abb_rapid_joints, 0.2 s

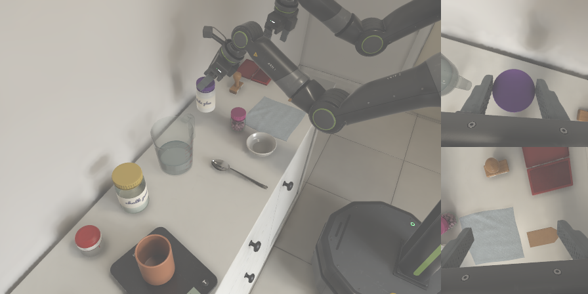R joints 50 -12 75 -5 -114 26, 627 -50 1012, 15 2 -99, -16 -99 -4, 110. L joints 44 3 72 -6 -81 -159, 740 200 990, 57 11 -81, 21 -98 1, 55. Torso joints 796. Camera 265 950 1664, 33 -59 -74, -87 -50 1
T_ROB_R: MoveAbsJ [49.7,-11.6,74.9,-5.4,-113.9,26.3], vmax, fine, tool0;
T_ROB_R: g_MoveTo 110.0;
T_ROB_L: MoveAbsJ [44.4,2.9,71.8,-6.2,-80.7,-158.9], vmax, fine, tool0;
T_ROB_L: g_MoveTo 55.3;
Set_torso [796.0];

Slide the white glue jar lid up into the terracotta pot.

T_ROB_R: MoveAbsJ [49.7,-11.6,74.9,-5.5,-113.8,26.3], vmax, fine, tool0;
T_ROB_L: MoveAbsJ [38.3,4.7,85.3,-6.1,-88.7,-158.5], vmax, fine, tool0;
T_ROB_L: g_MoveTo 45.9;
